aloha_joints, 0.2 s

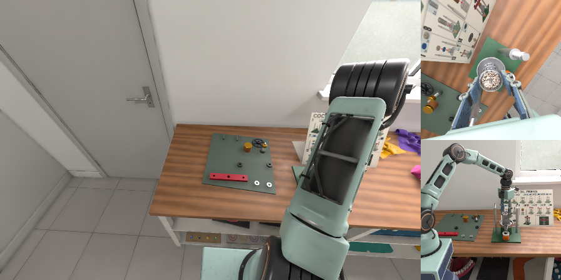R joints 23 47 -29 80 24 60 -8, 473 -380 168, 0 0 -100, -74 -67 0, 55. Torso joints 399. Base. Camera 1 140 738, 70 4 -71, 6 -100 0
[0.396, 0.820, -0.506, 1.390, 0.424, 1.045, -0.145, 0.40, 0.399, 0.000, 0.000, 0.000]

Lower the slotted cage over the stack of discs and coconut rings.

[0.395, 0.823, -0.508, 1.386, 0.422, 1.049, -0.141, 0.36, 0.399, 0.000, 0.000, 0.000]
